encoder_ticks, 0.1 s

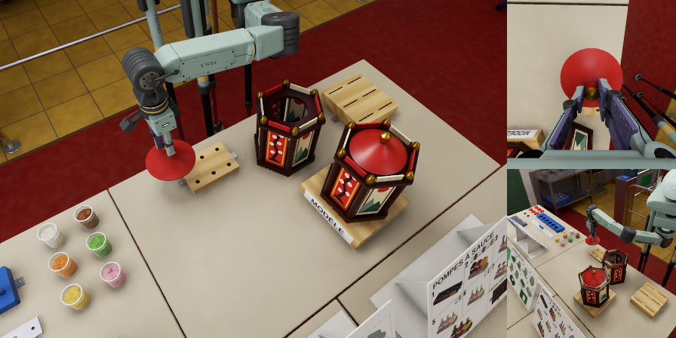R joints 32 113 87 77 68 97 -4, 392 -551 188, 0 -1 -100, -96 28 0, 23. Torso joints 611. Base. Camera 893 -842 902, -33 44 -84, 78 62 2
2413,3337,3042,2920,2821,3155,1999,23,611,0,0,2048

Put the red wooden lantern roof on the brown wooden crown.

2335,3374,2990,2985,2777,3185,1990,0,611,0,0,2048
